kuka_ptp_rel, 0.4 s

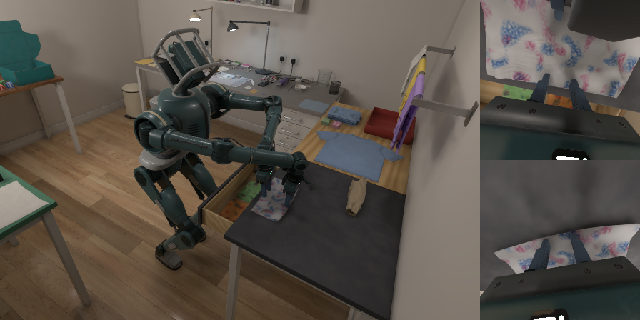R joints 92 -7 -109 31 -71 82 35, 598 -4 777, -3 1 -100, 3 -100 -1, 40. L joints 98 10 -107 87 88 -73 79, 492 -6 777, 18 1 -98, 3 -100 0, 40. Torso joints 246. Base. Camera 826 -914 1592, -39 73 -57, 86 51 6

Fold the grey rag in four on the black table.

R: PTP_REL {A1 -0.27, A2 -0.12, A3 -0.04, A4 -0.26, A5 -0.08, A6 -0.15, A7 -0.12}
L: PTP_REL {A1 -0.42, A2 0.12, A3 -0.06, A4 -0.15, A5 -0.21, A6 0.35, A7 -0.17}
